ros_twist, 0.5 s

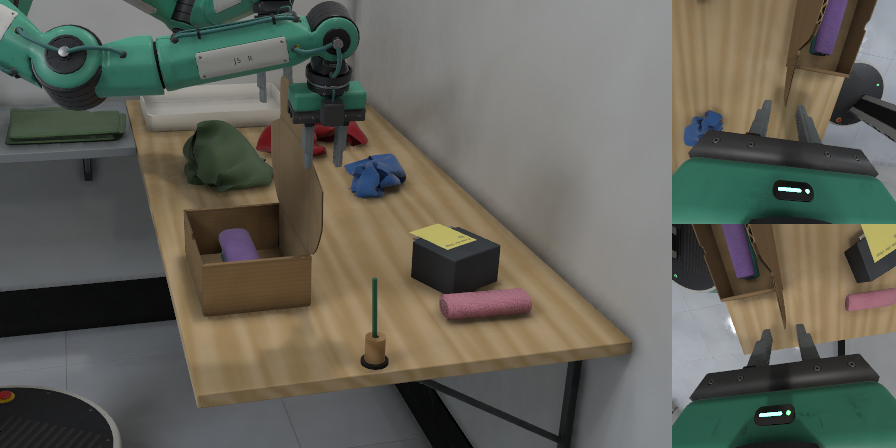R 767 -84 1051, -9 15 -99, 87 50 0, 36. L 575 251 1052, 9 -14 -99, -86 -50 0, 37. Base. Camera 1150 -1442 1523, -24 89 -38, 96 27 2

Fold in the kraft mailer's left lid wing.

right_twist: {linear: {x: -0.004, y: 0.007, z: -0.058}, angular: {x: 0.01, y: 0.00, z: 0.02}}
right_gripper: {position: 0.036}
left_twist: {linear: {x: -0.002, y: -0.011, z: -0.056}, angular: {x: 0.00, y: 0.00, z: 0.02}}
left_gripper: {position: 0.037}
cmd_vel: {linear: {x: 0.000, y: 0.000}, angular: {z: 0.000}}
